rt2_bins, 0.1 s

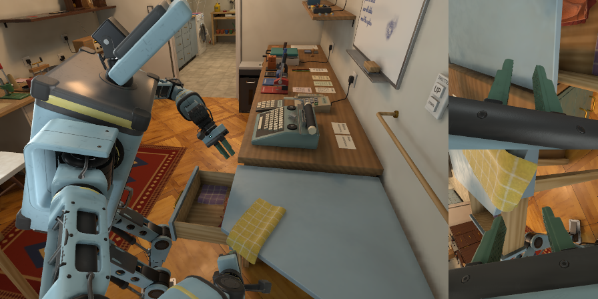R 380 -288 767, 22 77 -60, 9 -63 -77, 47. L 436 154 852, 53 -44 -72, -56 46 -69, 26. Base. Camera 312 -733 1459, 10 83 -55, 99 -14 -4

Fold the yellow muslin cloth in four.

0 128 128 127 134 130 120 145 128 129 128 129 128 128 194 128 128 128
